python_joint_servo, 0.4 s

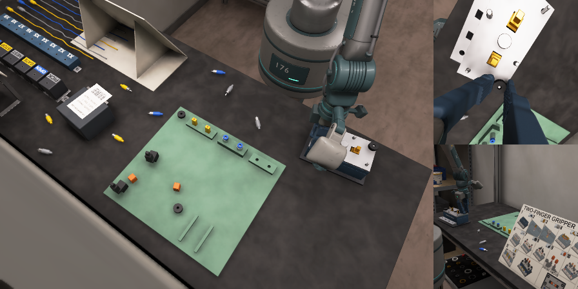R joints -26 27 122 -3 24 100, 468 208 85, 13 4 -99, 94 31 14, 23. Torso joints 220. Base. Camera 948 195 810, -41 -27 -87, -53 85 -1
arm.servo_j([-0.454, 0.467, 2.124, -0.051, 0.411, 1.748])
arm.gripper.move(0.023)
torso.move(0.220)
base.move(0.000, 0.000, 0.000)

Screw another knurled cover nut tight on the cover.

arm.servo_j([-0.472, 0.464, 2.121, -0.163, 0.430, 2.182])
arm.gripper.move(0.000)
